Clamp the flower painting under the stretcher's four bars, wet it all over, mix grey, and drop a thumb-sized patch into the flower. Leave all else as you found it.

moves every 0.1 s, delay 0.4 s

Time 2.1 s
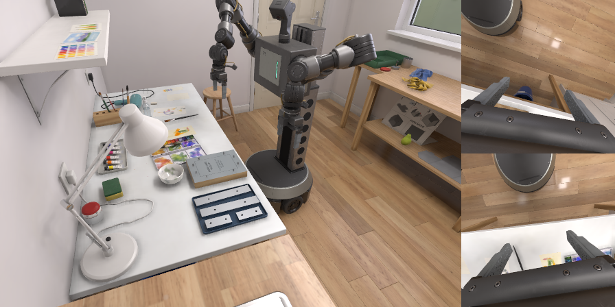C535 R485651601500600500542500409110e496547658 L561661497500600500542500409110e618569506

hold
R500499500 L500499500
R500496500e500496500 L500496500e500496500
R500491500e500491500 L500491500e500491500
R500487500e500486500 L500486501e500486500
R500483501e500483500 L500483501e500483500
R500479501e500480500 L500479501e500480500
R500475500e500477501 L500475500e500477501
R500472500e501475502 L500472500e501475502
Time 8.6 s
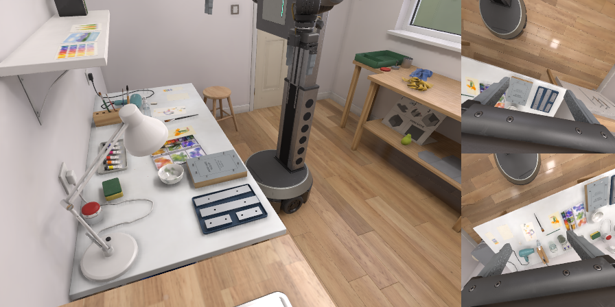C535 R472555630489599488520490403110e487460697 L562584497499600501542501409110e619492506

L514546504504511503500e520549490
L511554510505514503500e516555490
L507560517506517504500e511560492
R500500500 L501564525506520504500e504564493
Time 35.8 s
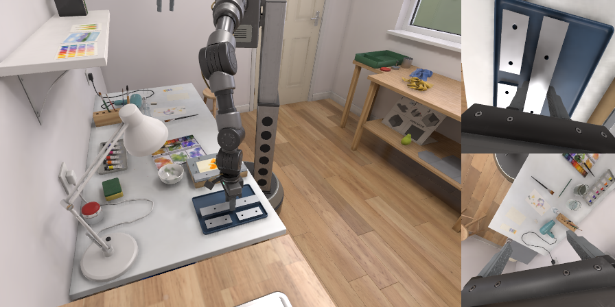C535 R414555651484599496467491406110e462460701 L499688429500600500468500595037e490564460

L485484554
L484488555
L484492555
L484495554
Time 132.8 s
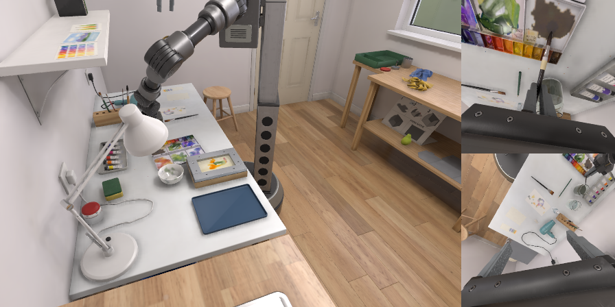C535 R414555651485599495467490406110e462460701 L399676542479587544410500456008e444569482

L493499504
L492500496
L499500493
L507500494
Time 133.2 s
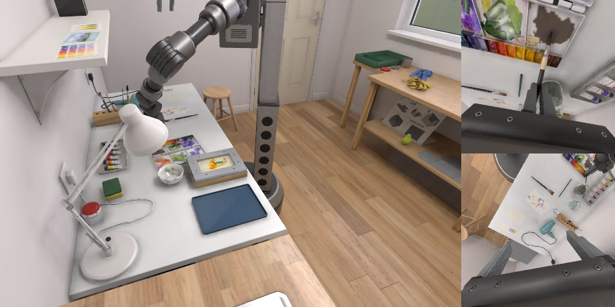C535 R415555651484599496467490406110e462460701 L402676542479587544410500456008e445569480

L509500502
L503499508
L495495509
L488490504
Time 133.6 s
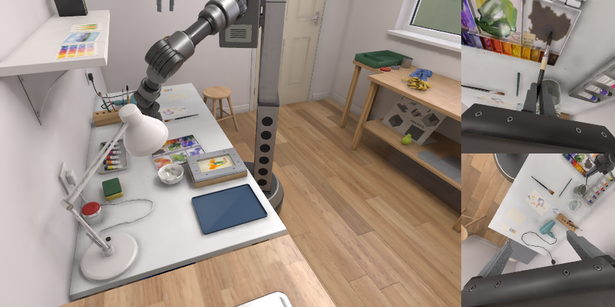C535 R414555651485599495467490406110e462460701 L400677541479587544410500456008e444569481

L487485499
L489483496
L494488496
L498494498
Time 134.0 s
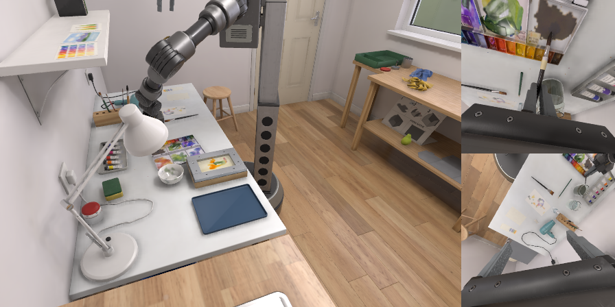C535 R415555651484599495467490406110e462460701 L400675543478587544410500456008e445569481

hold
hold
hold
L504488496499498499500
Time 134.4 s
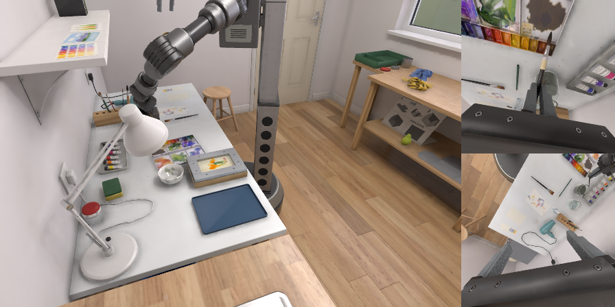C535 R415555651484599496467490406110e462460701 L397670542479587544410500456008e444566480

L511477490499494499500e511482485
L524477476497485497500
L537488465496478496500
L544493458496473496500
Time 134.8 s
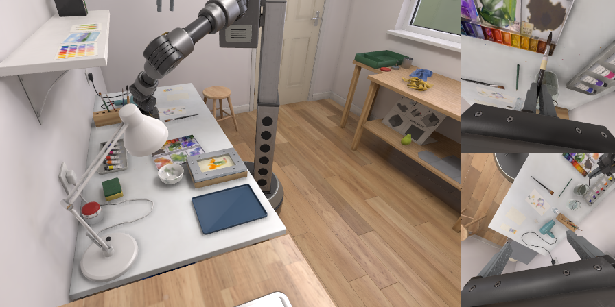C535 R414555651484599495467490406110e462460701 L397670542479587544410500456008e444566480

L544494457497473497500
L543493458498472497500
L543492458498472498500
L542492458498472500500
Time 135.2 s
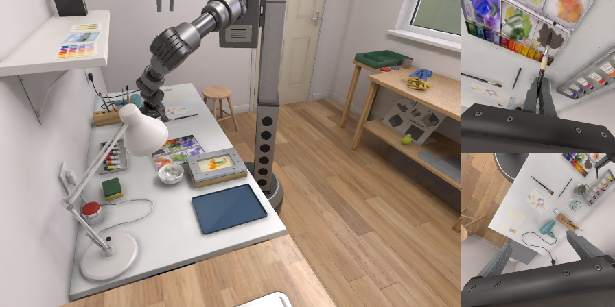C535 R414555651485599495467490406110e462460701 L407663532474590534422501437008e452559472

L543492458498473501500
L544493457498473501500
L544494457499472502500
L544496457499472504500
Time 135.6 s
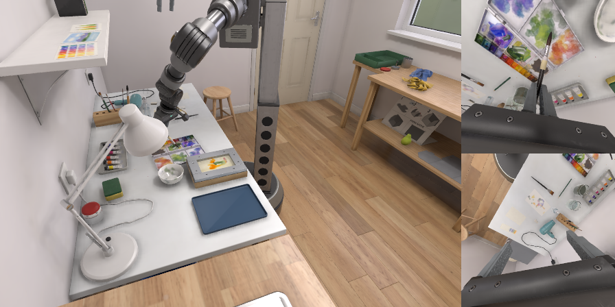C535 R414555651485599495467490406110e462460701 L424660515466592520452501413008e470553462

L544499458500472505500
L543503458500473506500
L541506459500474506500
L533508467500479506500
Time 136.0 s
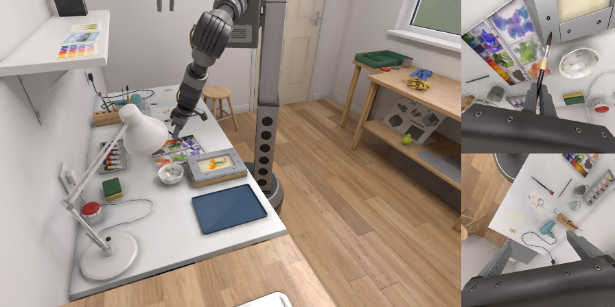C535 R415555651484599495467490406110e462460701 L441657498460591503488498401008e486545457

L523509477500485505500
L511506488500492503500
hold
hold
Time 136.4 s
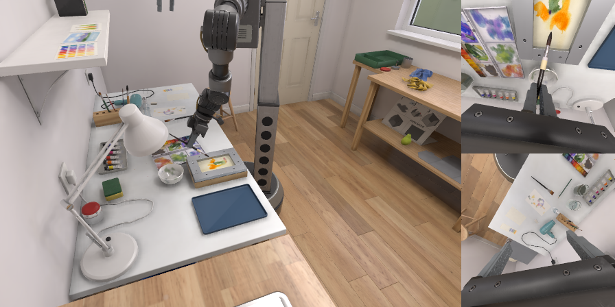C535 R415555651484599495467490406110e462460701 L458658481455588488524499403008e493542456

L500500502
hold
hold
hold
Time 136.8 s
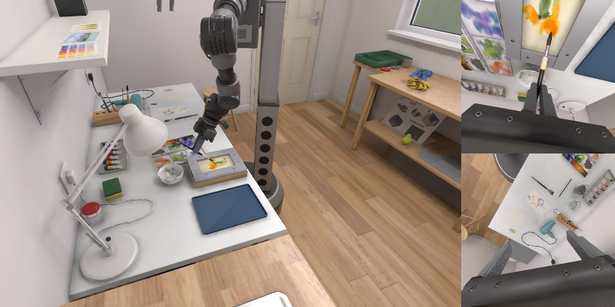C535 R414555651484599496467490406110e462460701 L462660477453587483534500406008e492545456

L503509501
L506516503500501500500
L505518503
L501514500
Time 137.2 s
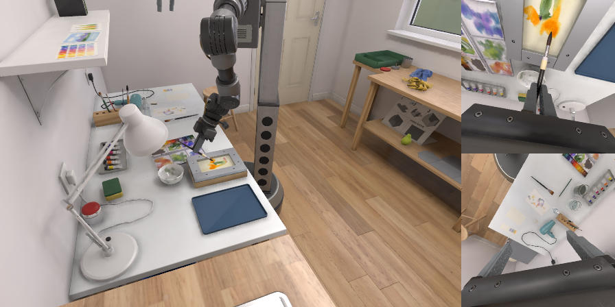C535 R415555651484599495467490406110e462460701 L462660477453587483534500406008e491545456

L496511499
L494509498
L495506499
hold
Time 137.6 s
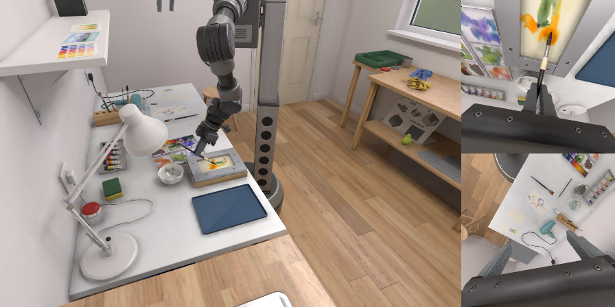C535 R414555651484599495467490406110e462460701 L464666478453587484533500405008e489550457

L503496501
L506492502
L509493503
L507498503
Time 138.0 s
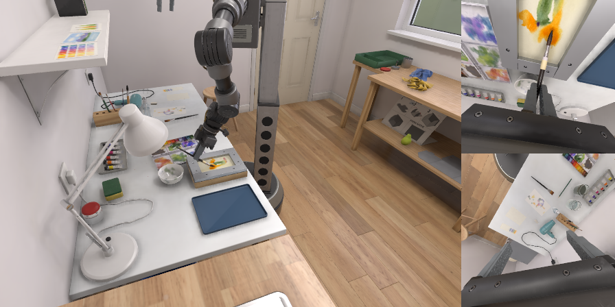C535 R414555651484599495467490406110e462460701 L462669477453587484533500406008e487553458

L502504501
L496507499
L495506498
L498502499
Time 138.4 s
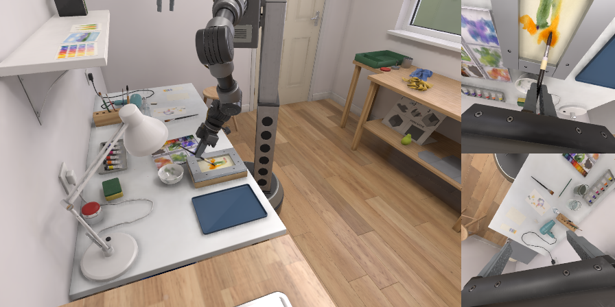C535 R415555651484599495467490406110e462460701 L464667478453587484533500406008e488552457

L503496501
L506492503
L503493504
L498498504
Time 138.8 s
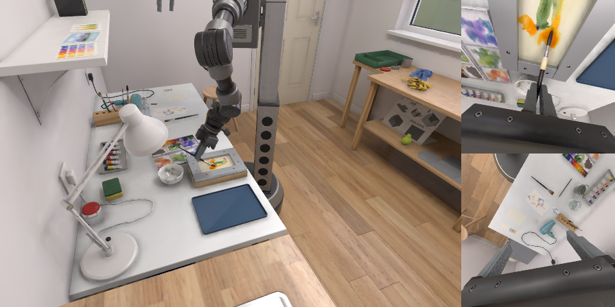C535 R414555651484599496467490406110e462460701 L463669477453587484533500406008e487554458

L493504502
L492507500
L494506499
L498502499
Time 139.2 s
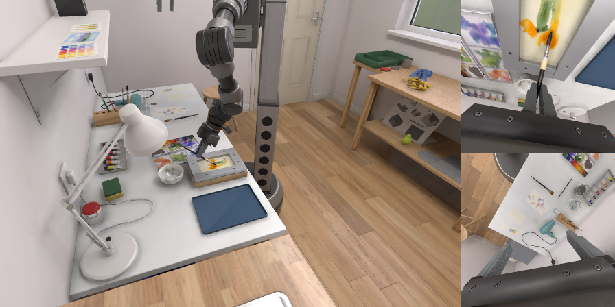C535 R415555651484599495467490406110e462460701 L465667479453587484533500406008e488553458

L504496501
L506492502
L503493501
L497498499
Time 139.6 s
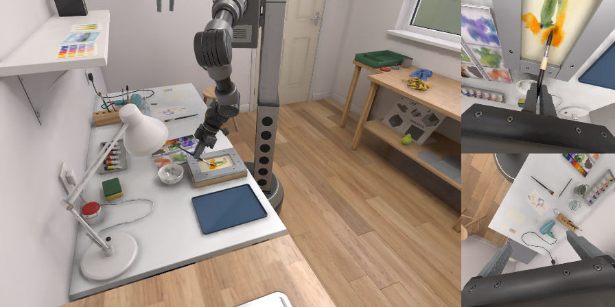C535 R414555651484599496467490406110e462460701 L462669479453587484533500406008e487554458

L492504498
L492507497
L495506498
L498502499
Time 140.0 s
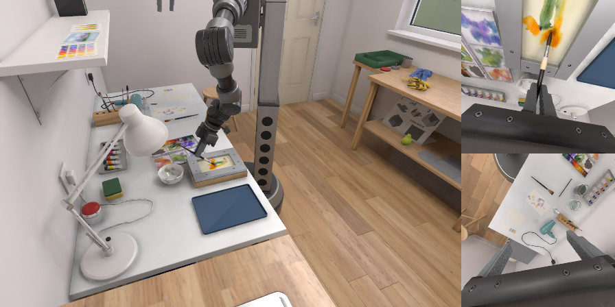C535 R415555651484599495467490406110e462460701 L463667479453587484533500406008e488553458

L503496502
L506492502
L505493499
L501498495
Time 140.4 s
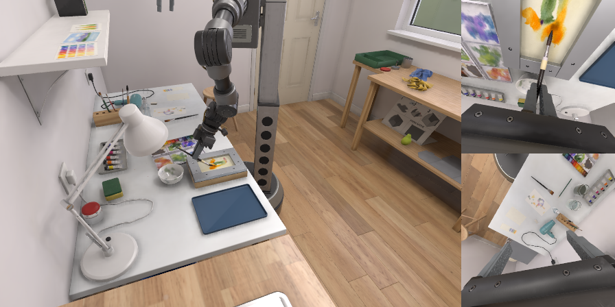C535 R414555651484599496467490406110e462460701 L461669478453587484533500406008e487553458

L496504495
L493507496
L495506498
hold
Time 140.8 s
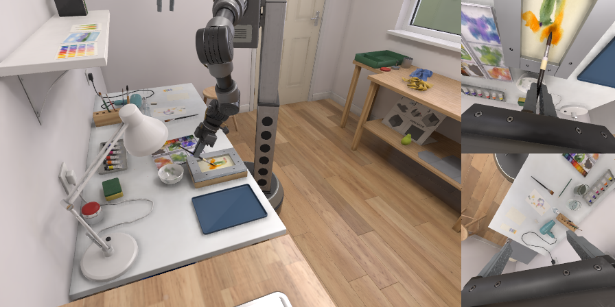C535 R415555651484599495467490406110e462460701 L462667478453587484533500406008e488552457

L503496501
L506492502
L508493500
L507498498
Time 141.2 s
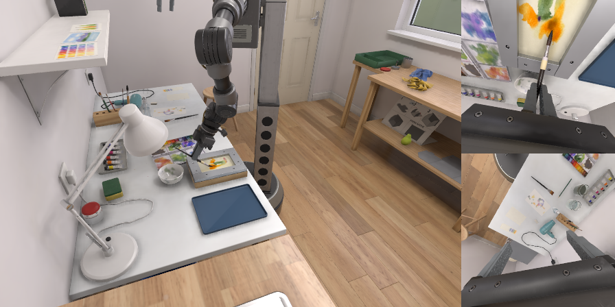C535 R414555651484599496467490406110e462460701 L460669476453587484533500406008e487553458

L502504496
L496507496
L494506498
hold
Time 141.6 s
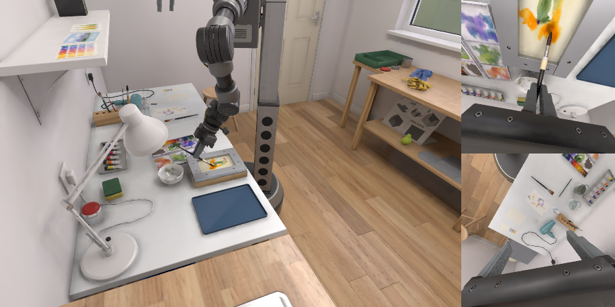C535 R415555651484599495467490406110e462460701 L462667477453587484533500406008e488551457

hold
hold
hold
hold
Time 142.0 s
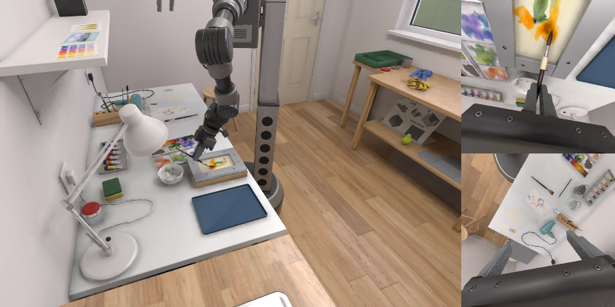C535 R414555651484599496467490406110e462460701 L461669475453587484533500406008e488552458

L503496501
L507492502
L509493503
L508497503
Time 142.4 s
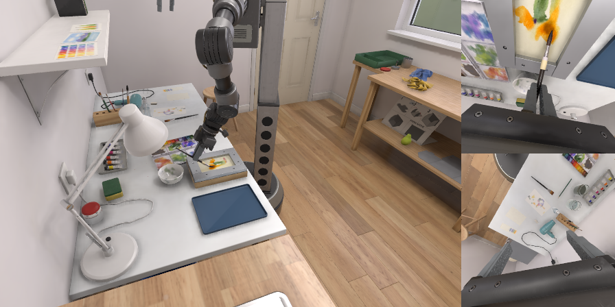C535 R415555651484599495467490406110e462460701 L461669475453587484533500406008e488552458

L501504501
L496507499
L494506499
L498502499
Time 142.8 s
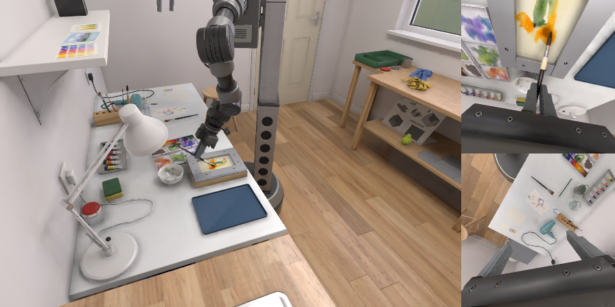C535 R414555651484599495467490406110e462460701 L464667476453587484533500406008e489551457

L503497501
L507492502
L506493502
hold
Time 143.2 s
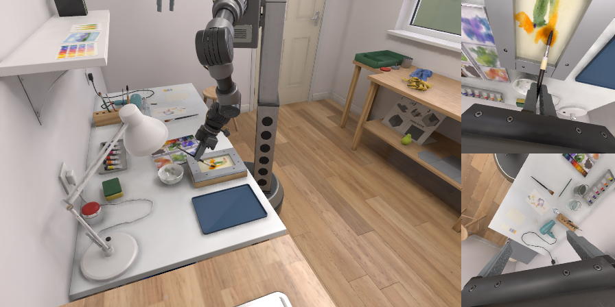C535 R414555651484599496467490406110e462460701 L463669476453587484533500406008e488553458

hold
hold
hold
L500486500
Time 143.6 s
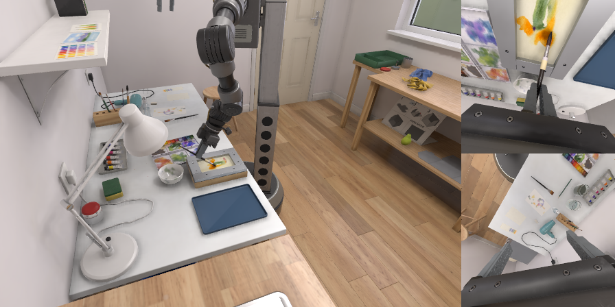C535 R415555651484599495467490406110e462460701 L465667477453587484533500406008e489552457

L499473502
L488472512502499496500
L476481524504500491500
L465492531505500488500
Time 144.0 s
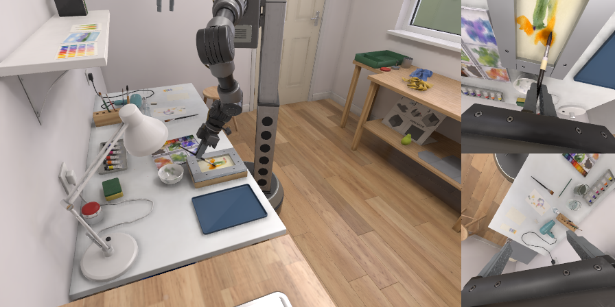C535 R414555651484599496467490406110e462460701 L465667477453587484533500406008e489552457

L463501532505500487500
L461509534505500486500
L461513534505500485500
L460515535505499485500
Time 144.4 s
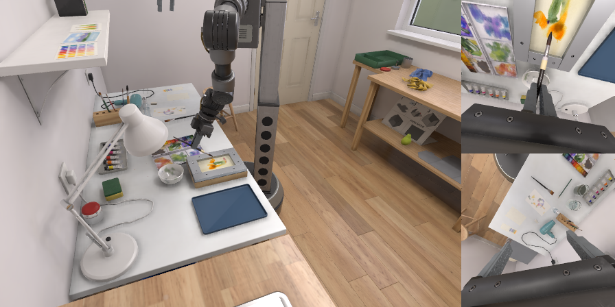C535 R415555651484599496467490406110e462460701 L459658482459590486533501406008e493542456

L460517534505498485500
L460518535505499485500
L461518536505499485500
L461518536504499485500
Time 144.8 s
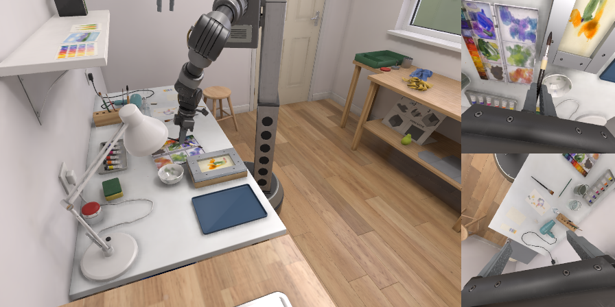C535 R414555651484599496467491406110e462460701 L444661496476597493533501406008e484547457

L461518536504499485500
L462517535505500486500
L463515535505500486500
L468512530504500488500
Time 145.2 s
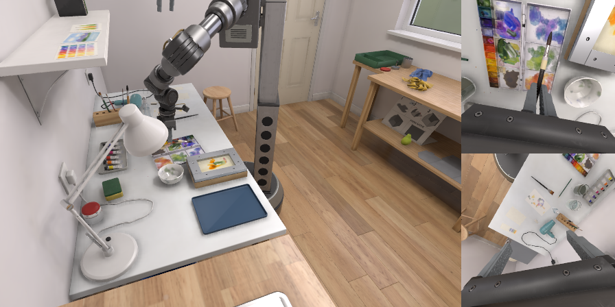C535 R414555651484599496467490406110e462460701 L429668509496600500535501406008e462560467

L476508523503499492500
L487504511501499496500
L495502504
hold
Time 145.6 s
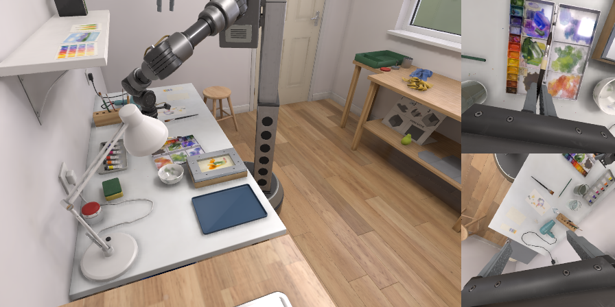C535 R414555651484599496467490406110e462460701 L414675523516599507535501407008e442570483

hold
hold
hold
hold
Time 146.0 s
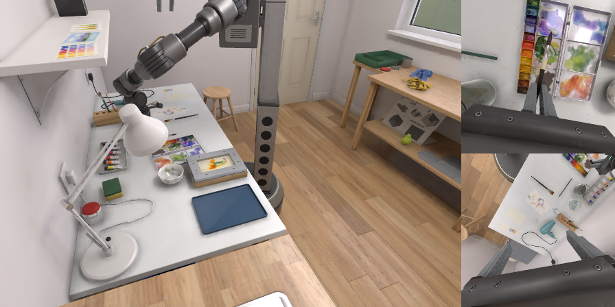C535 R414555651484599495467490406110e462460701 L409677528521597508536500407008e434574493

hold
hold
L500515500
L500530500
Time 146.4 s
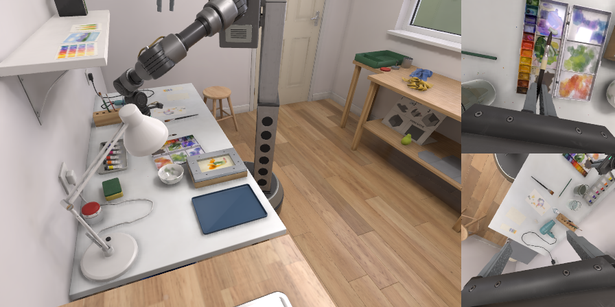C535 R414555651484599495467490406110e462460701 L409677527521597508536500407008e434574493

L501535501
L500526500
L500518500
L500513500
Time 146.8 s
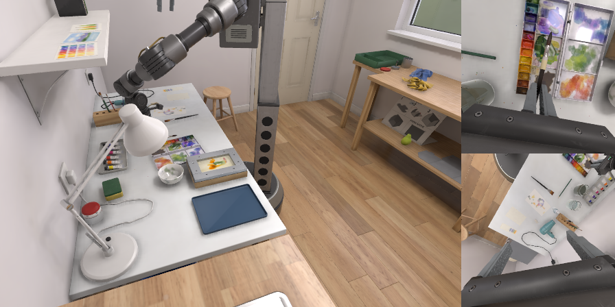C535 R415555651484599495467490406110e462460701 L409680527521597508536500407008e434574494

L501507500
hold
L499500500
hold
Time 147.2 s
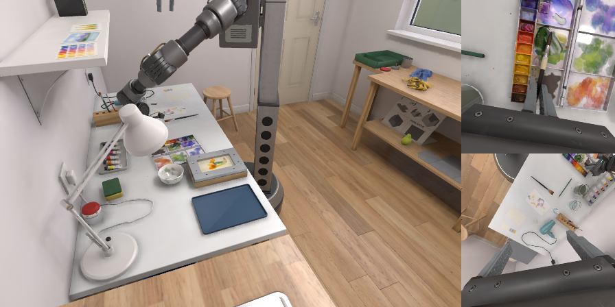C535 R414555651484599495467490406110e462460701 L409690527521597508536500407008e434581499

hold
L500500500500500500510
L500500500500500500506
hold
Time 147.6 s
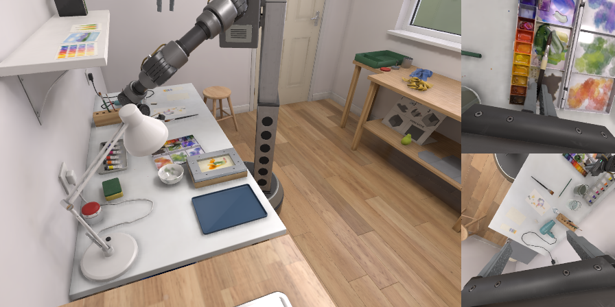C535 R414555651484599495467490406110e462460701 L409691527521597508536500407008e434583500

hold
hold
hold
L500494500e498493497
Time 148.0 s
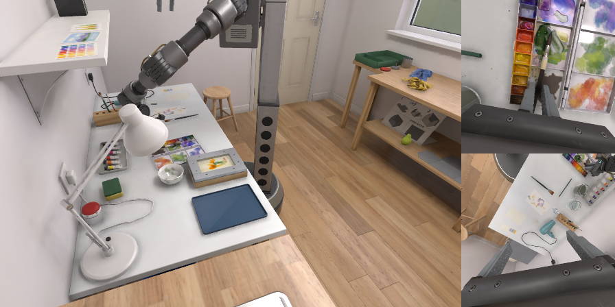C535 R415555651484599495467490406110e462460701 L409691527521597508536500407017e434583501

L501485500
L500478500
L501479500
L500485500
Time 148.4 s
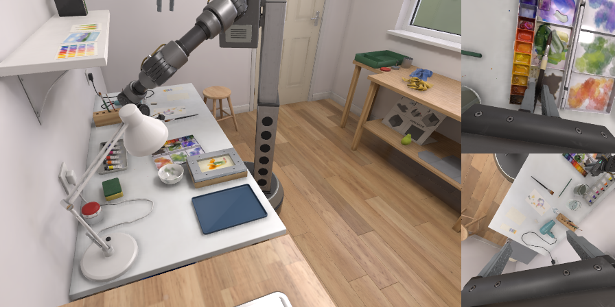C535 R414555651484599495467490406110e462460701 L409691527521597508536500407014e434583501

hold
L500498500
hold
hold
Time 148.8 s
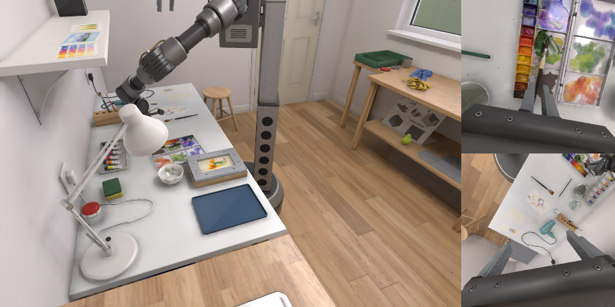C535 R415555651484599495467490406110e462460701 L409684527521597508536500407014e434578497

L507487505500500500540
L514473510500500500540
L519462515500500500540
L522461515500500500540
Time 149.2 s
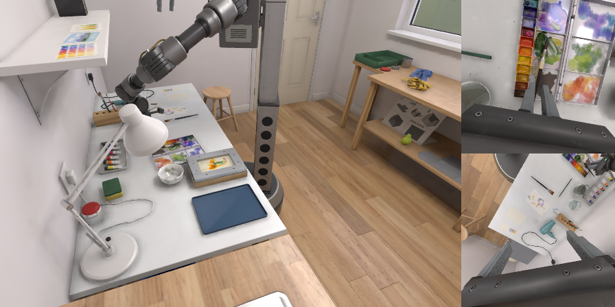C535 R414555651484599495467490406110e462460701 L409683527521597508536500407014e434577496

L519466513500500500540
L513476509500500499540
L506488506501500499536
L502496503
